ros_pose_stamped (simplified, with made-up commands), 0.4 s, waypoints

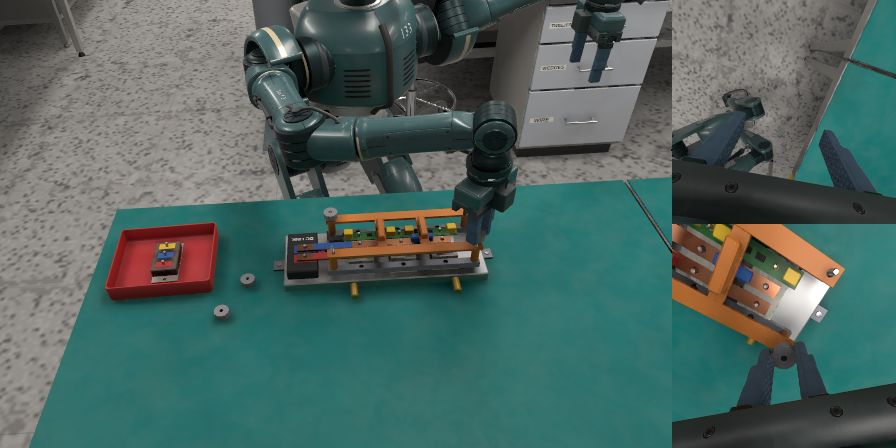R 556 -79 102, 0 1 -100, -28 96 1, 23. L 362 339 207, 0 -3 -100, 92 -38 1, 80. Base. Camera 1084 -616 780, -66 34 -67, 49 87 -4
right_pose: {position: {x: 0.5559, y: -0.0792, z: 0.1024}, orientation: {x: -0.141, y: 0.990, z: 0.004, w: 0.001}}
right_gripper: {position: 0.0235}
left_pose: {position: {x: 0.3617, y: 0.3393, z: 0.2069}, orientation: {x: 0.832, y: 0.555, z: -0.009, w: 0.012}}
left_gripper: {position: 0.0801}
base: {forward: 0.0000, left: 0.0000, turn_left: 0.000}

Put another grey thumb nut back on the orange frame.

right_pose: {position: {x: 0.5560, y: -0.0796, z: 0.0937}, orientation: {x: -0.209, y: 0.978, z: 0.005, w: 0.000}}
right_gripper: {position: 0.0137}
left_pose: {position: {x: 0.3617, y: 0.3392, z: 0.2070}, orientation: {x: 0.832, y: 0.555, z: -0.009, w: 0.012}}
base: {forward: 0.0000, left: -0.0001, turn_left: 0.000}
